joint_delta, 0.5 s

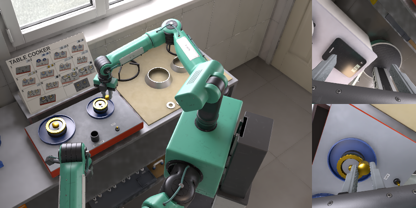R joints 101 46 -109 100 -84 78 -42, 597 -248 163, 0 0 -100, -100 -9 0, 24. L joints 100 70 -77 130 -72 105 -117, 406 311 322, 0 0 -100, 0 -100 0, 110. Torso joints 616. Base. Camera -18 764 1428, 22 -63 -75, -93 -36 3

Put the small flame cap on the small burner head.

R471445505427496485485477 L499501500501500499500500 B500500500
